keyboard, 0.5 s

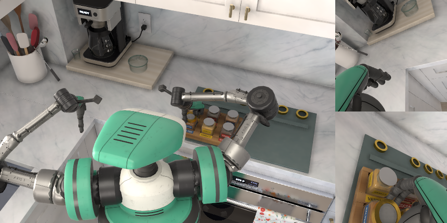R 80 1168 1151, -1 100 0, 68 1 74, 47, tips 15 17 124, 24 80 125, 6 78 125, -10 40 64, -21 39 58. L -348 1036 1019, 0 100 0, 11 0 -99, 96, tips 15 12 123, 21 -106 124, 4 -106 125, -13 -107 122, -28 -104 102. Base. Camera 1258, -1 70 71, 100 2 0

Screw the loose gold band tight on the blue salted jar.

R> d1 e18 x17 thumb 4 3 -1 index 0 -4 0 middle 0 -4 0 ring 0 0 -4 little 0 1 -3
